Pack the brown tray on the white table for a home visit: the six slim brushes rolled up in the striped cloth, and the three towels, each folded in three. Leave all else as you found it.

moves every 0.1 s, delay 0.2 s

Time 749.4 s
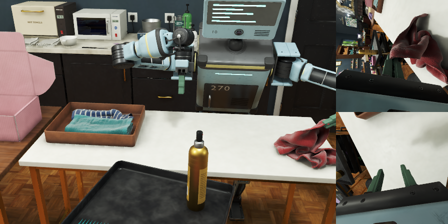C525 R517625560497597474511526596045e454600606 L637629507411544491544590504003e707627583

L489469502496496494500
L488468502496496494500
L488468501495496494500
L487468501494496494500
L487468501494496494500e493479495
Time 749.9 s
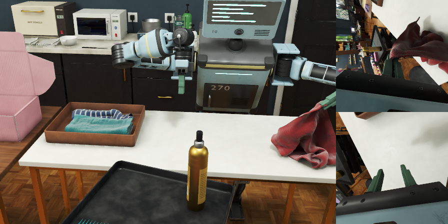C525 R517625560497597474511526596045e454600606 L632613508417552481553585502003e706618582

L487468501495496494500e492477495
L487468501495496494500
L487469501494496494500
L487470501494495495500
L486471502495494497500
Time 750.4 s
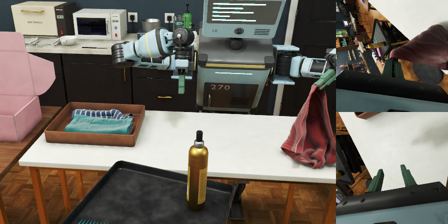C525 R517625560497597474511526596045e454600607 L625595509425559470562579498003e702607579

L485473502495492498500
L485475501494491499500e493481501
L485477501494490500500
L485479501494488502500
L484480502494487503500
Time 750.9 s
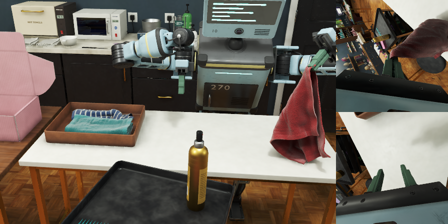C525 R517625560497597474511526596045e454600607 L617580510433559455567575499003e697597577

L483482502494487503500
L484482501494487503500
L484482501494487504500
L484482502494487504500
L484482502494486503500e482490493
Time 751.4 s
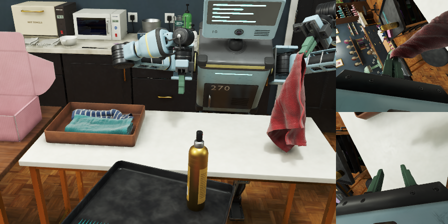C525 R517625560497597474511526596045e454600606 L608570511444550434562578506003e693589578

L485482502495486503500e478493489
L485483502495487504500e477494489
L486484502495488504500e477494490
L488486502495489503500e477495491
L490488502496491502500e481494494
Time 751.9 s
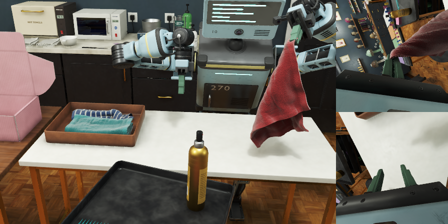C525 R517625560497597474511526596045e454600606 L600560512459539417555583512003e683584574

L492491501497493502500
L495493501498495502500
L497496501499496501500
L499498500
hold
